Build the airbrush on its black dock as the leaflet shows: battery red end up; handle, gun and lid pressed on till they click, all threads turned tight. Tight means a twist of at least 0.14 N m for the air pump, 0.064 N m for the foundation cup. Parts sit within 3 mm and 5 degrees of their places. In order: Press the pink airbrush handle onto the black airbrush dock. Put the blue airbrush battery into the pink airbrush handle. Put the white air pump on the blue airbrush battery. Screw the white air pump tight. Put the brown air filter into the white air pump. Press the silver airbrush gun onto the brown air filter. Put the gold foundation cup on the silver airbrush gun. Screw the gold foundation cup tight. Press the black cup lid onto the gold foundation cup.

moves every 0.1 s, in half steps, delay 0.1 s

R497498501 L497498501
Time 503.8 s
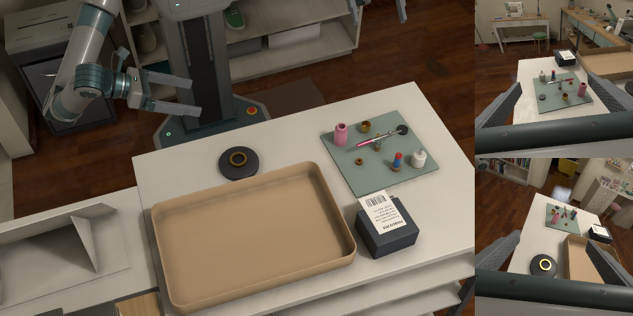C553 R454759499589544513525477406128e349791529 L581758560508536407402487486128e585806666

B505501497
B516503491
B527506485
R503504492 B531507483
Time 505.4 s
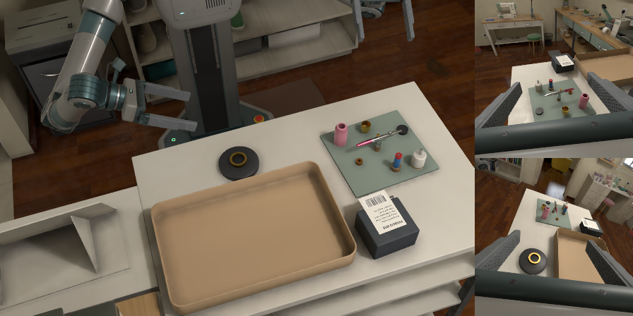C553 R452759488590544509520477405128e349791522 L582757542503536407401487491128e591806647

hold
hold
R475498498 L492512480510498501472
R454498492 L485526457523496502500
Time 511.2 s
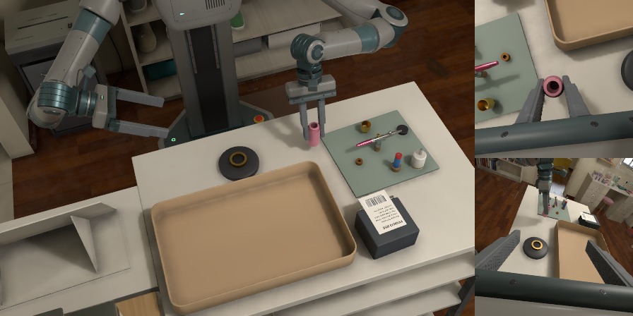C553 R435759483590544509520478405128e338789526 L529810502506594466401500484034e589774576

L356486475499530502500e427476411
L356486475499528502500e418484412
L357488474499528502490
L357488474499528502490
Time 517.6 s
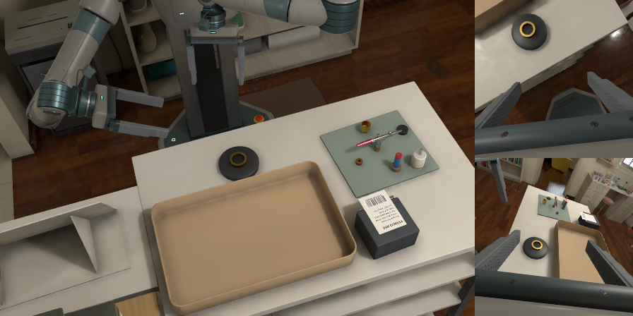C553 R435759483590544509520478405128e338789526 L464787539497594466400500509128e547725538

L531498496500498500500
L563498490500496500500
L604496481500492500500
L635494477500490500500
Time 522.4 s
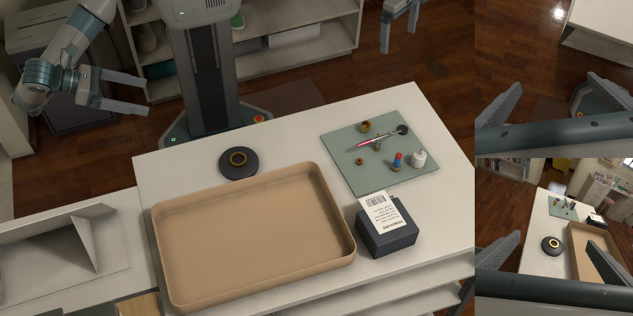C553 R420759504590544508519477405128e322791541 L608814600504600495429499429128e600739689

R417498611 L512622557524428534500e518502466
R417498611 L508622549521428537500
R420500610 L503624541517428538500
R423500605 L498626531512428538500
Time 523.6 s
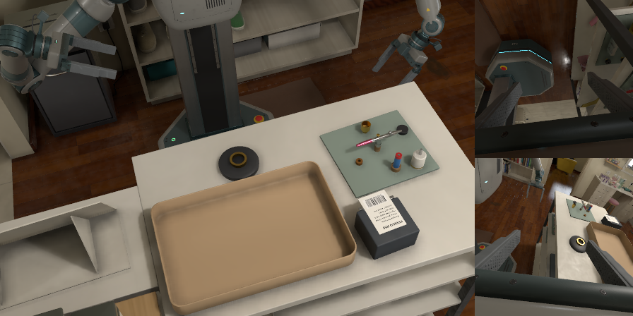C553 R396759537590544509520477405128e306798572 L605872611446582480535500406128e610746663

L483572477489454519500
L481572474487456519500
L482570473485456518500
L480574467481452519500
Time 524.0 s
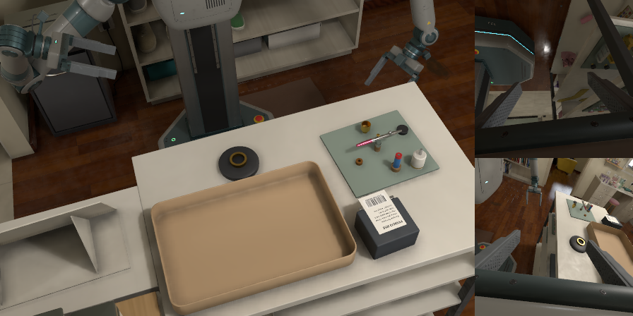C553 R396759537590544509520478405128e306798572 L602884607444573462557501418128e612755650

L479580463479448518500
L477588462476444519500
L476594460473440518500
L476600458468436519500
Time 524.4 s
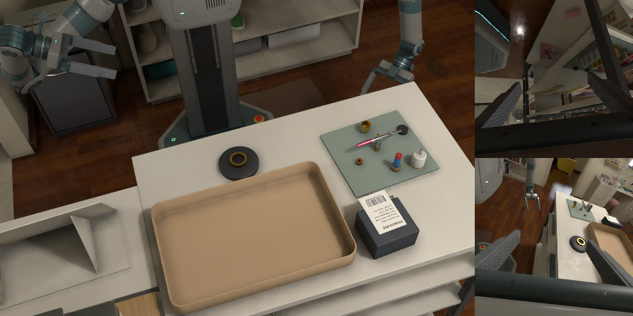C553 R395759537590544509520478405128e306798572 L599898601450561439578501437128e609772643

L477604456465432515500
L478604459464430513500
L482588466467438510500
L487568476475452506500
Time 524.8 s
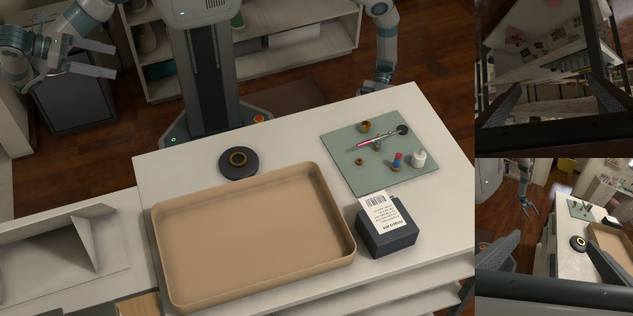C553 R395759537589544509520478405128e306798572 L595915593472543414595500469128e596800643

L494540487484470503500
hold
L499504496496492501500
hold
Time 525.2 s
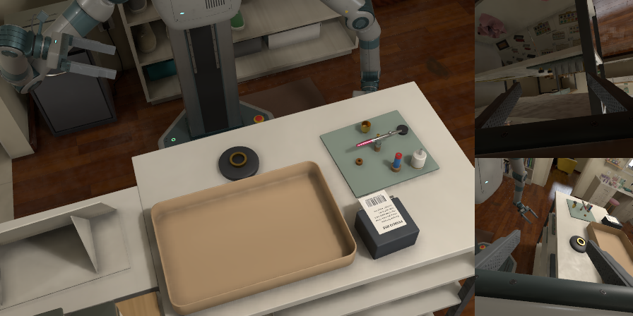C553 R395759537590544509520478405128e306798572 L594922592486535407599500485128e582817646

hold
hold
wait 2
L501498498
hold
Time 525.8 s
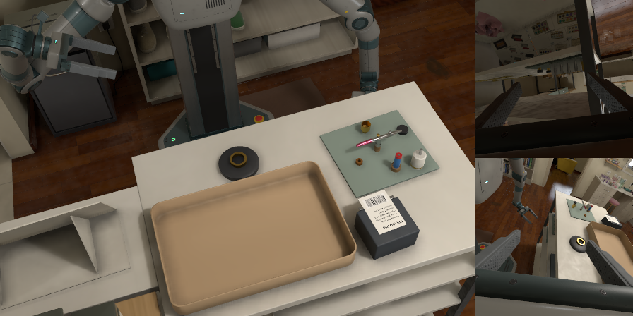C553 R395759537590544509520478405128e306798572 L594922591487534407599500486128e582817646

hold
hold
hold
R499500502 L502500501
R499506502 L502504501
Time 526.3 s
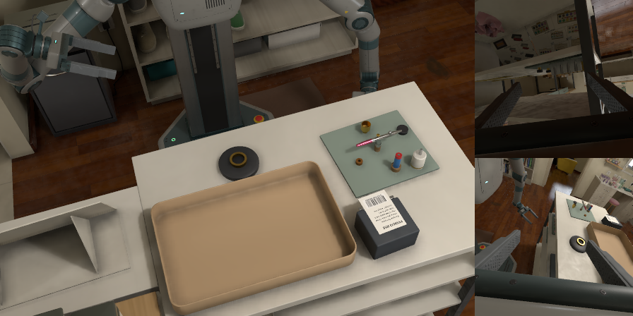C553 R395759537590544509520478405128e306798572 L594922591487534407599500486128e582817646

R499512502e503514499 L499512502e498514493
R499520502e503522499 L497520501e500522494
R499528502e501530498 L500528500e504528495
R499536502e501538498 L502536501e503536499
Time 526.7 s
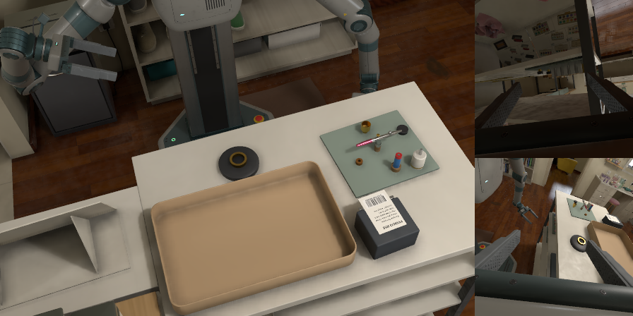C553 R395762537590544509520478405128e306800572 L594925591487534407599500486128e581819645

R499546502e501546498 L502546501e502546501
R499554502e500554500 L499554502e500554500
R499560502e502560501 L499562502e494562500
R499566502e505566504 L499566502e485572499
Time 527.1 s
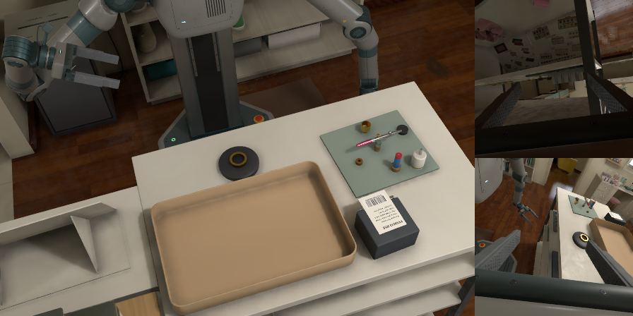C553 R395770537590544509520478405128e306807572 L594932591487534407599500486128e581826645

R499566502e505566504 L500566500e485570499
R499562502e503562503 L500562500e492566499
R499560502e501560503 L500560500e494562500
R499554502e500556500 L499556502e502554501
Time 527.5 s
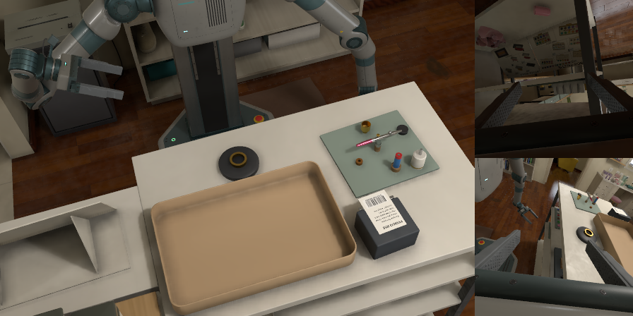C553 R395780537590544509520478405128e307818573 L594943591487534407599500486128e579838645

R499556502e500558500 L499558502e500558500
R499556502e500558500 L500556500e502556501
R499556502e500556500 L500554500e503554499
R499556502e500556500 L500554500e500554500
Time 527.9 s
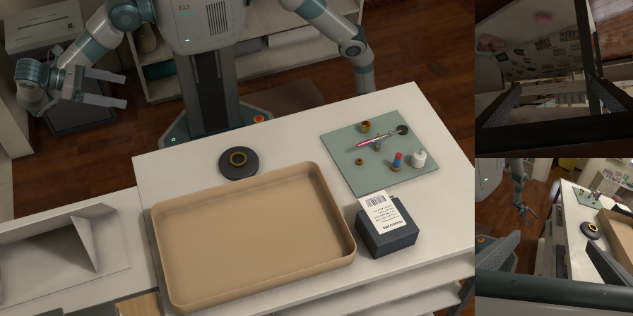C553 R395790537590544509520478405128e307827573 L594953591487534407599500486128e579848645

R499554502e500554500 L500554500e503552499
R499556502e500556500 L500556500e500556500
R499554502e499554497 L499554502e503554499
R499556502e500556500 L499556502e498558499
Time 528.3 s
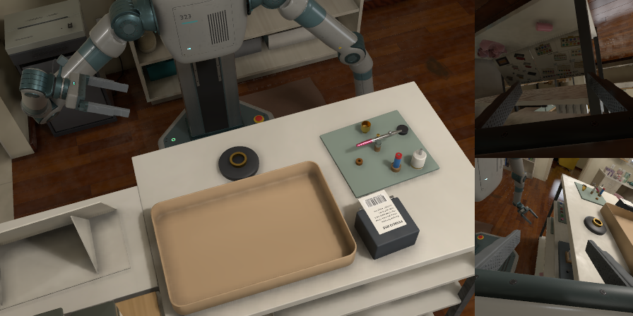C553 R395799537590544509520478405128e307836573 L594962591487534407599500486128e579857645

R499554502e500556500 L499556502e500556500
R499556502e502558501 L500558500e497560501
R499556502e501558498 L500556500e500556500
R499554502e501556498 L500554500e503554499
